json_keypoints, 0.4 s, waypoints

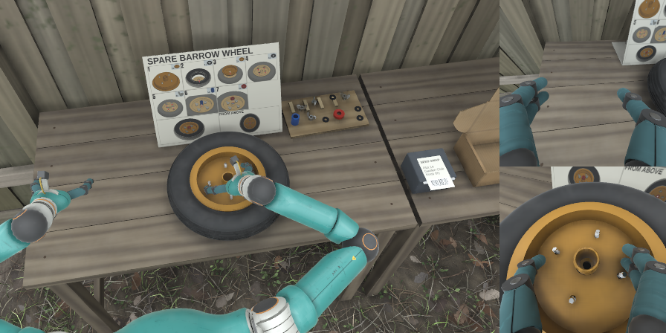R 554 -201 85, 65 30 -70, 39 -92 -3, 114, tips 0 -65 145, 12 66 146, -12 66 146. L 543 229 199, 81 -11 -58, -14 -99 -1, 105, tips 0 62 145, 12 -60 147, -12 -60 147. Base. Camera -158 -126 1246, 54 -11 -84, -18 -98 1
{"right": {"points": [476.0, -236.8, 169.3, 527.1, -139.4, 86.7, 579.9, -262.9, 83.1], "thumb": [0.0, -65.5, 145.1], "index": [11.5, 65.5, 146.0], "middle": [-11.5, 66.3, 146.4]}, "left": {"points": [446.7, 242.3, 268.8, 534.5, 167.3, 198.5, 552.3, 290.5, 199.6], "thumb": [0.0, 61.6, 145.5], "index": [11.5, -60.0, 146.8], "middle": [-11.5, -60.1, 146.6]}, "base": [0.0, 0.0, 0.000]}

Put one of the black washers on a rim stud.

{"right": {"points": [473.7, -245.6, 225.0, 532.8, -159.6, 143.5, 573.8, -263.3, 140.4], "thumb": [0.0, -59.3, 145.4], "index": [11.5, 46.6, 146.4], "middle": [-11.5, 48.9, 146.8]}, "left": {"points": [446.5, 242.2, 269.0, 534.3, 167.2, 198.8, 552.2, 290.5, 199.8], "thumb": [0.0, 61.8, 145.0], "index": [11.5, -60.6, 146.7], "middle": [-11.5, -59.9, 146.7]}}
